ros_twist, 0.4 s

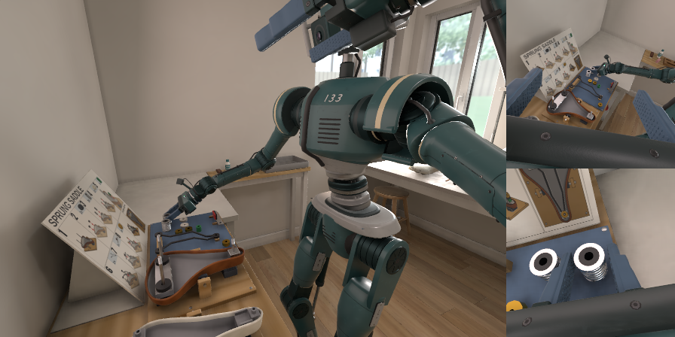R 539 -391 30, 84 -3 -54, -4 -100 0, 40. L 348 245 549, 37 -87 -32, -92 -38 -3, 110. Base. Camera 538 553 480, -36 -89 -28, -92 38 -2

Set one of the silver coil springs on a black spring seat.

right_twist: {linear: {x: 0.000, y: 0.001, z: -0.002}, angular: {x: -0.02, y: 0.01, z: 0.00}}
right_gripper: {position: 0.020}
left_twist: {linear: {x: 0.000, y: 0.000, z: 0.000}, angular: {x: 0.00, y: 0.00, z: 0.00}}
left_gripper: {position: 0.110}
cmd_vel: {linear: {x: 0.000, y: 0.000}, angular: {z: 0.000}}
